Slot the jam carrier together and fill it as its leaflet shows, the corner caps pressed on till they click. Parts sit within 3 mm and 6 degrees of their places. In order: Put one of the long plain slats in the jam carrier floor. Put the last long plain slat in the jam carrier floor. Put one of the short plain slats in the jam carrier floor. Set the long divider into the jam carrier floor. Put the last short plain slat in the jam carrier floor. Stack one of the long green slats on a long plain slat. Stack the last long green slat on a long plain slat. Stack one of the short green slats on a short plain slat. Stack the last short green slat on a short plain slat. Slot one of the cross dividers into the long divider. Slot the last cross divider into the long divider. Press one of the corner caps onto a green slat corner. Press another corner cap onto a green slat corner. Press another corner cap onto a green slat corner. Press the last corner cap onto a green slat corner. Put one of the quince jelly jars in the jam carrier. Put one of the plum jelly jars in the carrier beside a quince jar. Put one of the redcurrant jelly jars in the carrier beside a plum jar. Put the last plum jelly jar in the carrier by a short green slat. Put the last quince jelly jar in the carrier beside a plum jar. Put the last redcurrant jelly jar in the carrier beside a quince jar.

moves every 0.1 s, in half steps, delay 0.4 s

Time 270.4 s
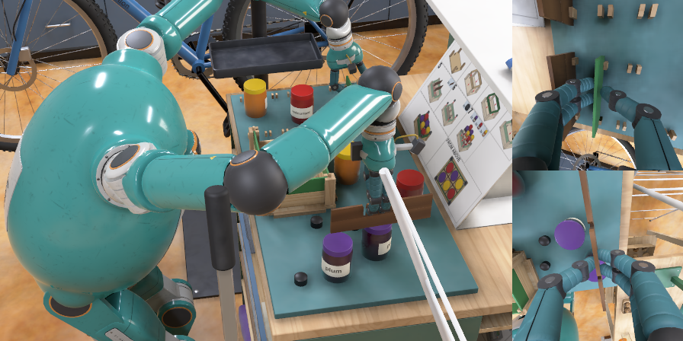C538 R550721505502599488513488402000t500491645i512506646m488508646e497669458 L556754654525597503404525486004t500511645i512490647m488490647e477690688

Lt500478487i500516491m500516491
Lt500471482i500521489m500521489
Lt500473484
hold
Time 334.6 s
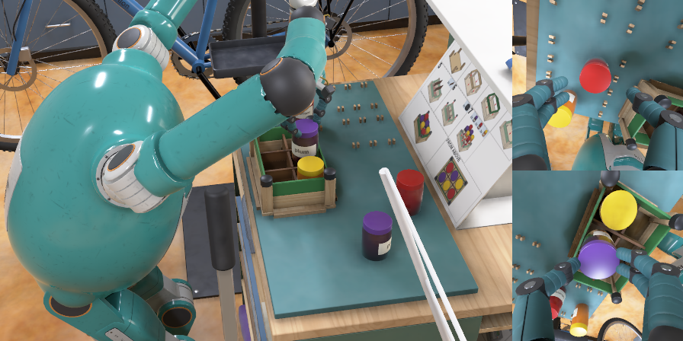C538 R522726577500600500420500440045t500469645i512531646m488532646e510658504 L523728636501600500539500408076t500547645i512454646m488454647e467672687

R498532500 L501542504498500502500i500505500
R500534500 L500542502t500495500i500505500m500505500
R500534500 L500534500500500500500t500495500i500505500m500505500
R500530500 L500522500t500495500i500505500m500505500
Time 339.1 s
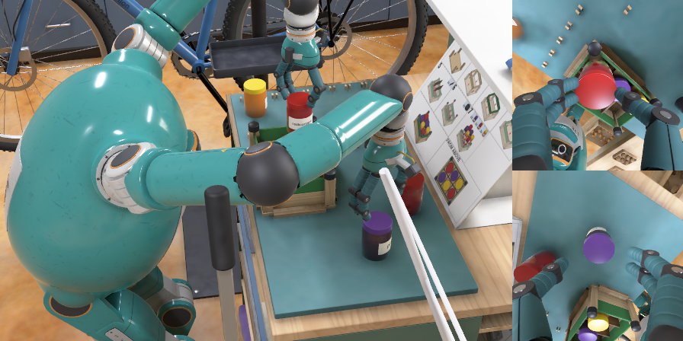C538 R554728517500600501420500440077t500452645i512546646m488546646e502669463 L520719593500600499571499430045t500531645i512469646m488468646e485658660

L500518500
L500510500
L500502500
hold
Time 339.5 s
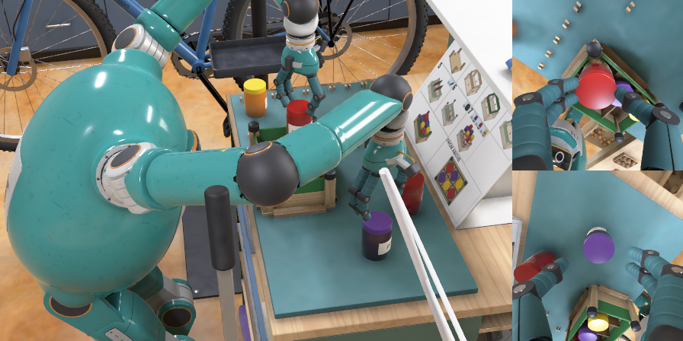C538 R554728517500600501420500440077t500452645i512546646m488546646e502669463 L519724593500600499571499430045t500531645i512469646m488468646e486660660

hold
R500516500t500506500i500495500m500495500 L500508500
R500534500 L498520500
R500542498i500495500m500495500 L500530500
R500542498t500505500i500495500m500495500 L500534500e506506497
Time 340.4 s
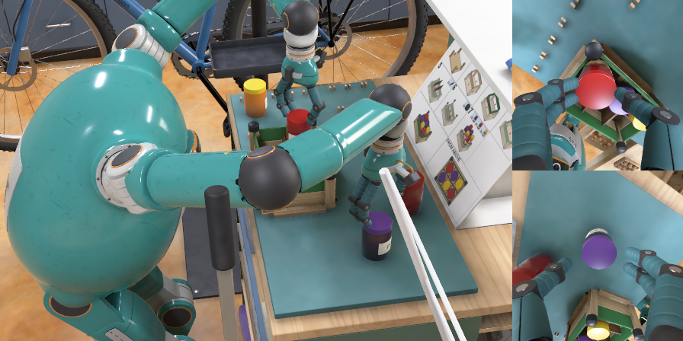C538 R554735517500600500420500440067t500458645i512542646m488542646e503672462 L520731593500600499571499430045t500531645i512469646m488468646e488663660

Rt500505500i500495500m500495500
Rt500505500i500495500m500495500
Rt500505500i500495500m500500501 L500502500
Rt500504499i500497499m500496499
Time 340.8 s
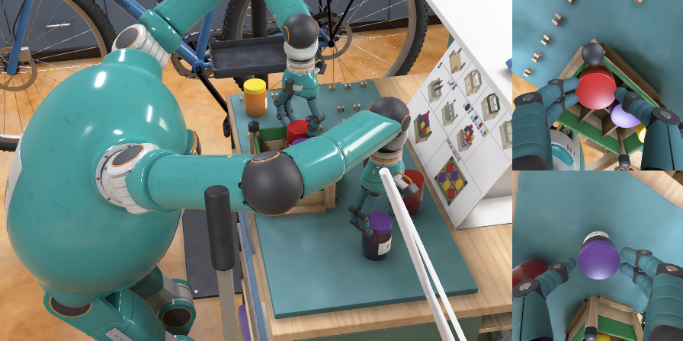C538 R554739516500600500420500440056t500463645i512536646m488536647e503673462 L519737593500600499571500430045t500531645i512469646m488468646e489664660

Rt500516496i500488497m500487497 L500504500t500478493i500518496m500519495
Rt500526491i500479495m500477494 L500502500t500492498i500506499m500507499
R500498502500498500500t500530489i500477494m500476493 L500500500t500501500i500499500m500499500
R495486509500492500500t500530489i500476494m500475493 L500498500t500502500i500498500m500498500
R487466521500486500500 L500496500t500503500i500497500m500497500
R475438537500472498500 L500484502
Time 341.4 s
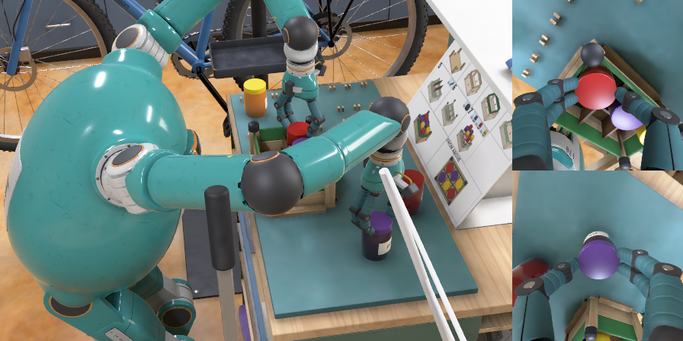C538 R554739516500600501420500440046t500469645i512532646m488533646e503673462 L519738593500600499571500430046t500531645i512468646m488467646e489664660

R460414555500458500500 L497468506i500498500m500498500
R447400578500446500500e501456540 L489446519500498500500t500502500i500499500m500499500
R437402595500438500500e503452553 L481430540500496500500
R428424605500434500500e510460560 L469440569500496500500t500502500
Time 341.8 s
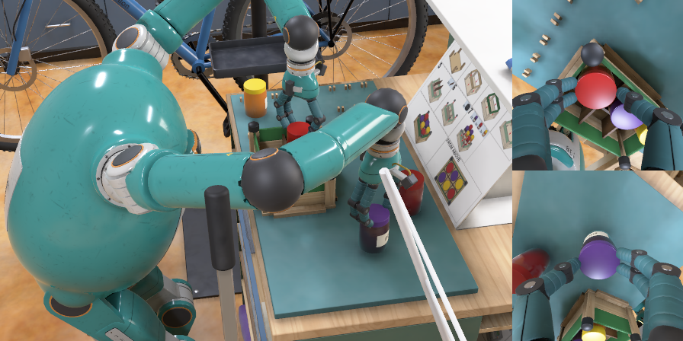C538 R551732521500600501428501431045t500469645i512531646m488532646e503671464 L520736593500600499571500430052t500534645i512465646m488464646e489664660

R425450609500434502500e515468567 L458460589500494500500t500502500
R425476609500438502500e517474573 L450482602502492500500t500501501
R425492607500444500500e516480577 L447496608502492500500t500501501
R425498607500458500500e515482583 L447500608502494500500
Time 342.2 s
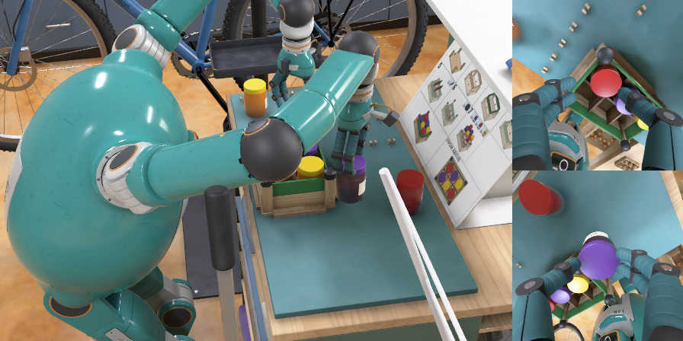C538 R538713540501600501465501406045t500469645i512531646m488532646e504662474 L515724602500600499572499431054t500536645i512464646m488464646e480661668

R425496609502472500500e511482588 L447502608500494500500
R428498605502486502500e502480593 L452518601500492502500
R433500598e494482592 L458532587502494502500
R443504583e492486580 L470532563502496500500
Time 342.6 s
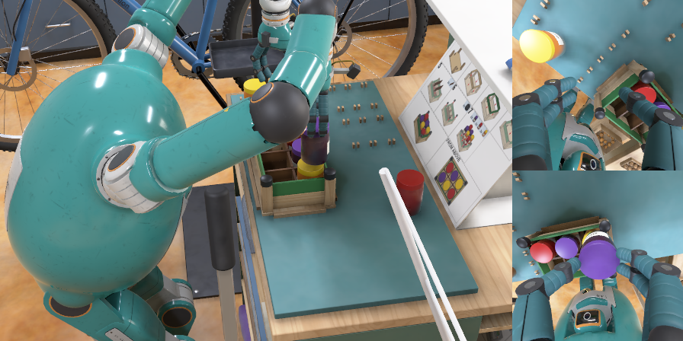C538 R521710564500600500506499400045t500469645i512531646m488532646e507657491 L504721625501600500576499435056t500537645i512464646m488464646e461665686

R457508563502500500500e494494562 L481524536
R470514542e497498542 L492512515502498500500
R483518524
R492512511500500500500
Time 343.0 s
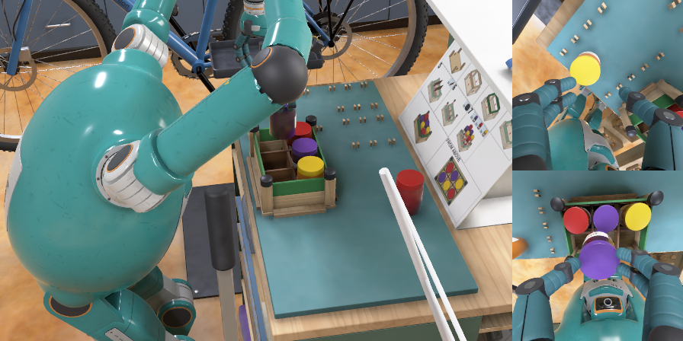C538 R507711585500600500512500401045t500469645i512531646m488532646e507653511 L495727644501600499579499439056t500537646i512464646m488464646e443675697

hold
L500500500
hold
R500500498 Lt500504500i500495500m500496500
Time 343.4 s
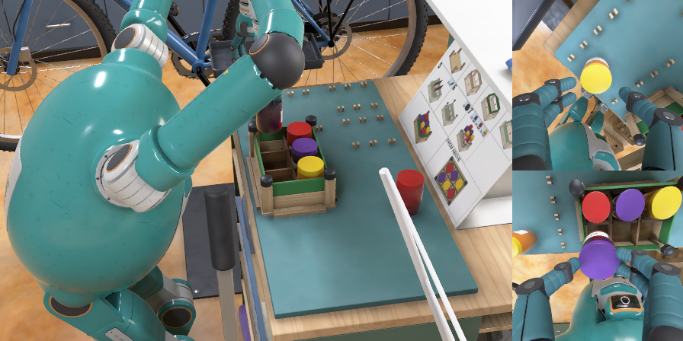C538 R502714592500600500513500401045t500469645i512531646m488532646e506653517 L494728646501600500580500439056t500537646i512464646m488464646e441676698

R500506498 Lt500510500i500489500m500490500
R502512500498500498500 Lt500510500
R502518500
R500524500 Li500497500
R500524500
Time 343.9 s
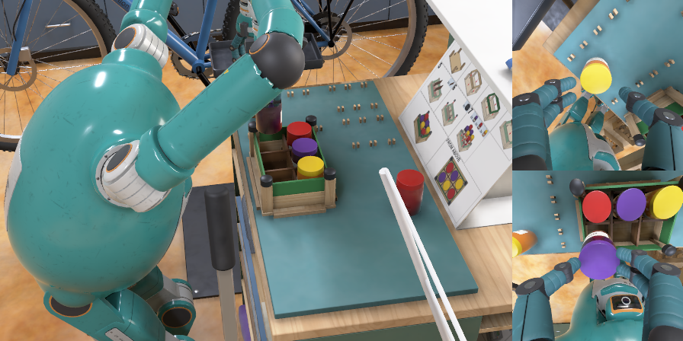C538 R502714592500600500513500401045t500469645i512531646m488532646e506653517 L494728646501600500580500439059t500539646i512463646m488462646e441676698

R500520500
R500520500
R498522500
R498520500
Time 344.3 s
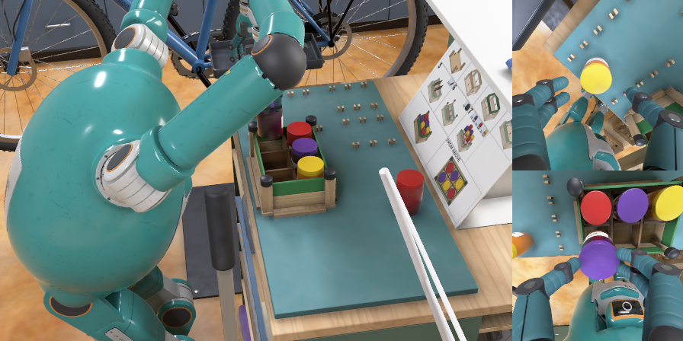C538 R502719592501600499513499401045t500469645i512531646m488532646e508655518 L494728646501600500580500439076t500547646i512454646m488454646e441676698

R500516500
R500510500
hold
hold
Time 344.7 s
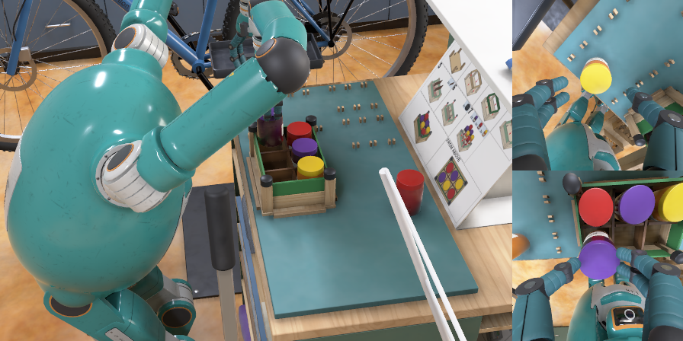C538 R502724592501600499513499401045t500469645i512531646m488532646e509656518 L494728646501600500580500439076t500547646i512454646m488454646e441676698

hold
R500508500 L500516500t500495500i500505500m500505500
R500520500 L498534500
R500530500 L498542500i500505500m500505500
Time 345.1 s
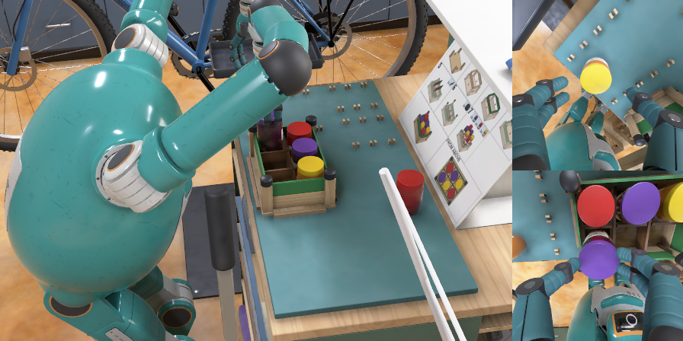C538 R502726592501600499513499401045t500469645i512531646m488532646e509657519 L494728646501600500580500439076t500547646i512454646m488454646e441676698

R500534502e503508506 L498542500t500495500i500505500m500505500
R500534500 L500534500t500496500i500505500m500505500
R500530500 L500522500t500495500i500505500m500505500
R500522500 L500510500t500495500i500505500m500505500
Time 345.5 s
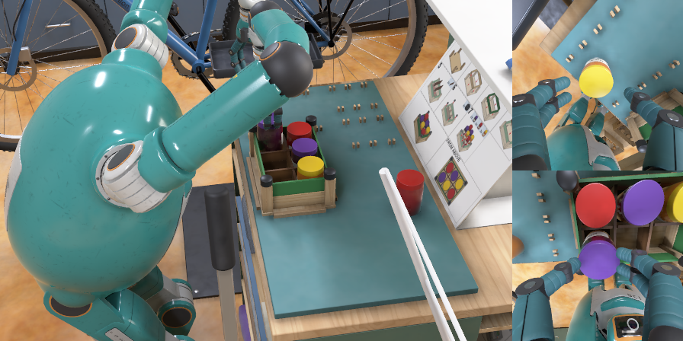C538 R503730592501600499512499401045t500469645i512531646m488532646e510659519 L494734646501600500580500439068t500543646i512458646m488458646e441678699

R500518500 Lt500495500i500505500m500505500
Lt500495500i500505500m500505500
Lt500495500i500505500m500505500
R500502500 Lt500495500i500505500m500499500
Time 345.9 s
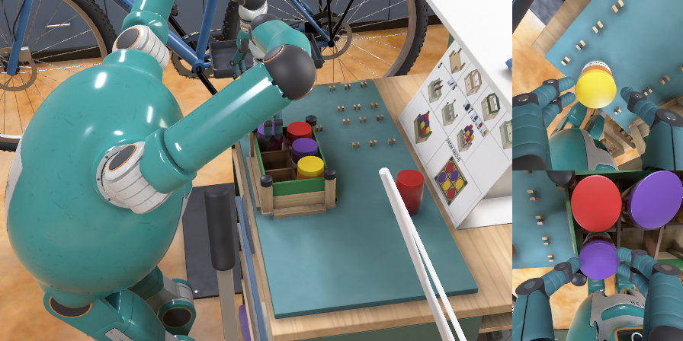C538 R503737592501600499513499401045t500469645i512531646m488532646e511661520 L494740646501600500580500439057t500538646i512463646m488463646e442679699

Lt500499500i500500501m500501500
R500504500t500523493i500482496m500481496 Lt500489497i500508498m500509498
R500502500t500508498i500494499m500493499 Lt500478493i500517496m500519496
Rt500499500i500501500m500501500 Lt500469488i500524493m500525493
R500500500t500498500i500502500m500502500
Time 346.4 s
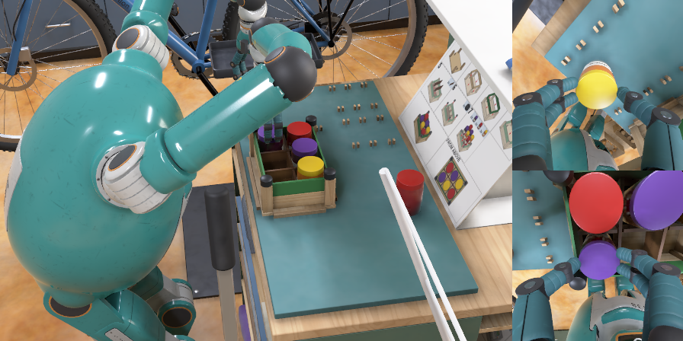C538 R503738592501600499512499401045t500469645i512531646m488532646e512661521 L494740646501600500580500439050t500533646i512467647m488466647e442679699

R500496500t500497500i500503500m500503500 Lt500470489i500524493m500525493
R500484500t500496500i500504500m500504500
R502470498t500486500i500512500m500512500 L500496498
R511460493500508500500i500512500m500511500 L501486490500498500500
R524456485500518500500 L503472476
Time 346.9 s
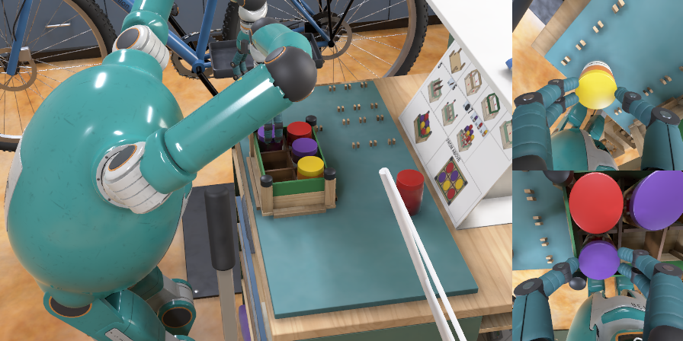C538 R503737592501600499513499401051t500467645i512534646m488535646e512661521 L494740646501600500580500439045t500531645i512469646m488468646e442679699

R546472472500532500500t500496500i500504500 L508446455500498500500
R568490459500546500500m500501500e501494460 L513422433500496500500e551448466
R590500445500558500500e503500450 L516408411500494500500e565432450
R607500435500566500500e505506446 L518406393500494500500e573426433
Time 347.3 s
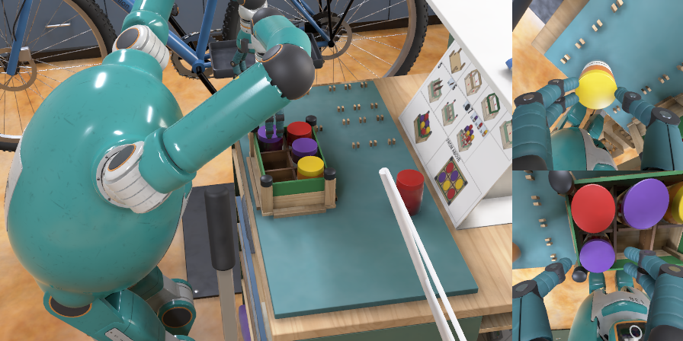C538 R505729590501600499506499400074t500454645i512545647m488545647e510658517 L494737644501600500580500440045t500531645i512469646m488468646e444678698

R614502430500568500500e507514448 L517422385500496502500e582440426
R618500429500568498500e506514454 L517440383498496500500
R618502429500568498500e506514467 L519468384498494500500
R616502431500568500500 L519486386500494500500
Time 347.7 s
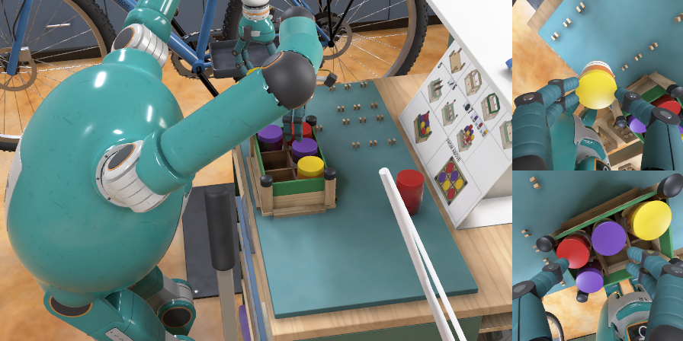C538 R524728579500600499465499406076t500453645i512546647m488546647e511659507 L497718625501600501582500443045t500531645i512469646m488468646e457664688

R616500431500568500500 L517496385500494500500
R610500432500568498500 L517500389498494500500
R594500442498562498500 L515504405498496498500
R576500456498552498500 L512510425498496498500
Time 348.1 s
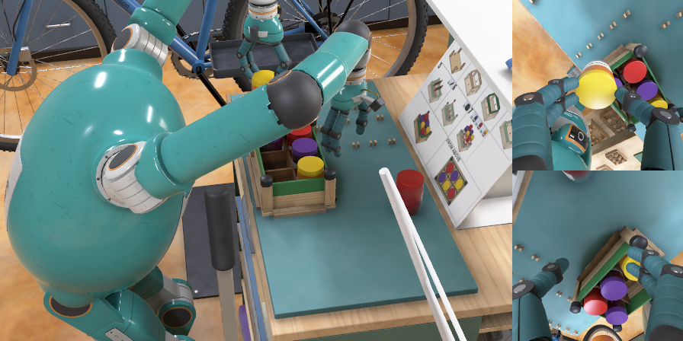C538 R550728564499600500423500436076t500453645i512546647m488546647e513662499 L501710600500600501584500446045t500531645i512469646m488468646e474654668

R552502471498536498500 L508514451
R530500484500522498500 L504516470498498500500
R515500494500510498500 L502510486e504498486
Le497496496
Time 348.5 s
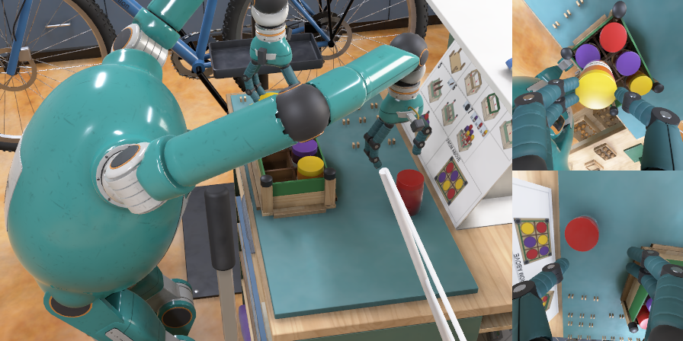C538 R569728552499600500404499473076t500453645i512546647m488546647e515666499 L504711580501600501586500449045t500531645i512469646m488468646e482651653

hold
L500500502
hold
hold
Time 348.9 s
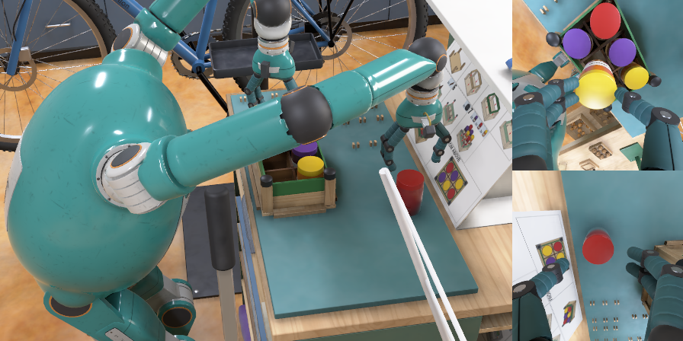C538 R575728549500600501401500488076t500453645i512546647m488546647e517669501 L505714574501600500587499450045t500531645i512469646m488468646e485651646

L498504500
L498512500502500502500
L500520500
L500526500
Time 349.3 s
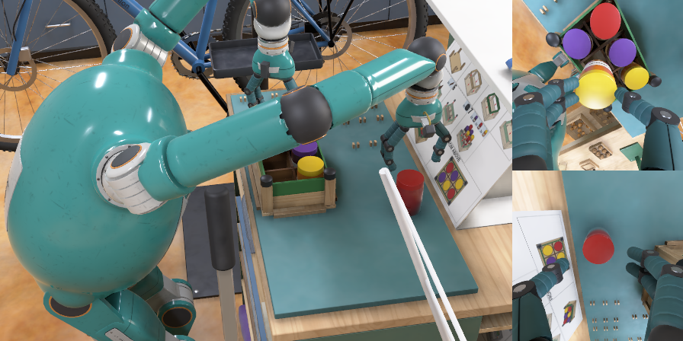C538 R575728549500600501401501487076t500453645i512546647m488546647e517669501 L505714575501600500587499450045t500531645i512469646m488468646e485651646

L500524500
L500520502
L500520500
L500522500
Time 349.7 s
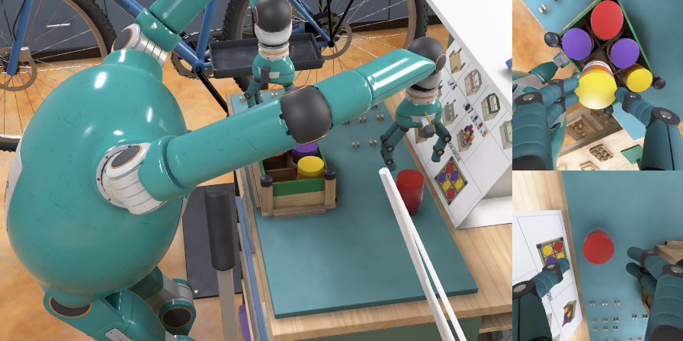C538 R575728549500600501401500487076t500453645i512546647m488546647e517669501 L505718575500600500587500450045t500531645i512469646m488468646e487652646

L498520500
L498516500
L500510500
hold
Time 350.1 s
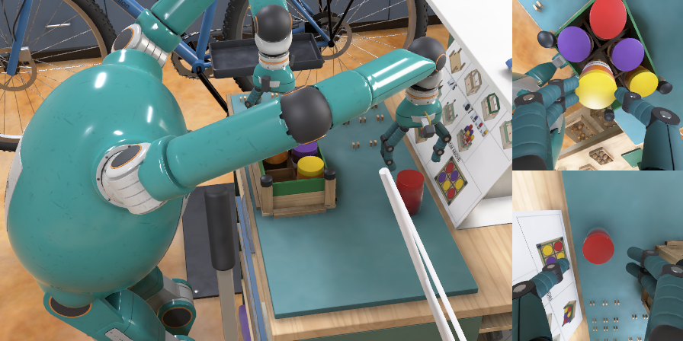C538 R575728549500600501401501487076t500453645i512546647m488546647e517669501 L505723575500600501587501450045t500531645i512469646m488468646e488654646

hold
hold
hold
R500516500t500505500i500496500m500496500 L500508500
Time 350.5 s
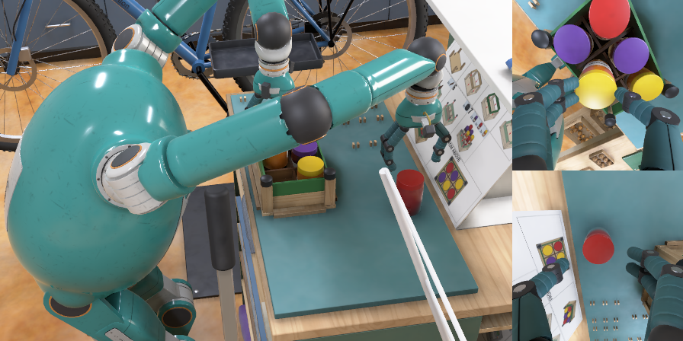C538 R575728549500600501401501487076t500453645i512546647m488546647e517669501 L505726575500600501587501450045t500531645i512469646m488468646e489655646

R502532500i500495500m500495500 L500520500
R502542500t500505500m500495500e506510501 L500530500
R500542500t500505500i500495500m500495500 L500534498
R498534502t500505500i500495500m500495500 L500534500
R500522500t500505500i500495500m500495500 L500532500
R500510500t500505500i500495500m500495500 L498524500
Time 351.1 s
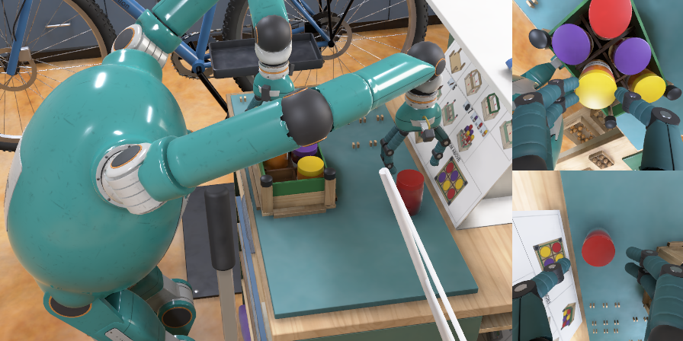C538 R575733549500600501401500487069t500457645i512543647m488543647e518671501 L505729575500600500587500450045t500531645i512469646m488468646e490656646

Rt500505500i500495500m500495500 L500516500
Rt500505500i500495500m500495500 L500506500
Rt500504500i500495500m500495500
Rt500504500i500495500m500495500
